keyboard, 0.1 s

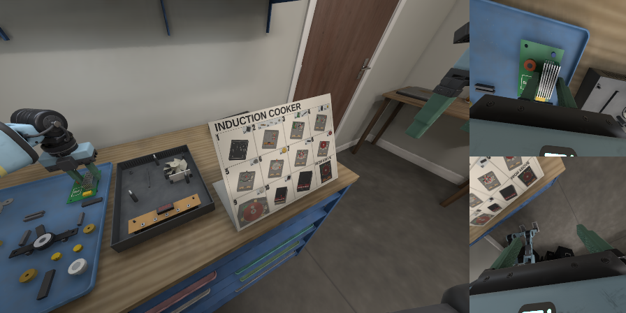R 380 144 248, 0 100 0, 99 0 13, 110. L -494 402 356, -1 100 0, 90 1 44, 35. Base. Camera 1300, 0 65 76, 100 0 0

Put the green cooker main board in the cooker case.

L> f1
